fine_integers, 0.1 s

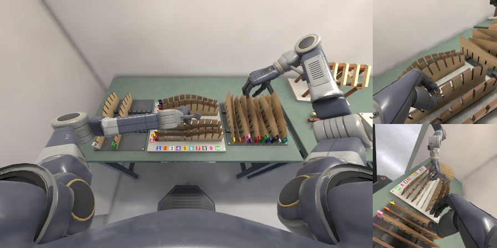R 544 -311 235, 0 0 -100, 0 100 0, 16, tips 15 32 124, 24 62 125, 6 63 125, -9 40 66, -22 39 59. L 478 -14 107, 3 -28 -96, -99 8 -6, 1, tips 15 -39 124, 21 -55 126, 4 -54 125, -13 -51 122, -27 -51 110. Base. Head 0 57. Camera 104 -1 664, 54 0 -84, 0 -100 0
54428,-31122,23534,7,31386,10,1578,1494,3156,12440,2352,6217,12514,642,6251,12526,-944,3998,6570,-2159,3912,5945,47798,-1426,10731,19904,-21809,3428,84,1505,-3862,12433,2145,-5496,12601,433,-5395,12534,-1283,-5091,12232,-2739,-5066,10950,0,0,0,14,9997

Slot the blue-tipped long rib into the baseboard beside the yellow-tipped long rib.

54424,-31129,23535,8,31386,1,1615,1517,3100,12375,2352,6237,12519,612,6233,12477,-950,4001,6645,-2140,3919,6017,47745,-1504,10475,19870,-22044,3678,0,1349,-5782,11642,1970,-4166,12097,445,-5143,12414,-1174,-4582,12008,-2733,-5062,10951,-8,-2,0,11,9994
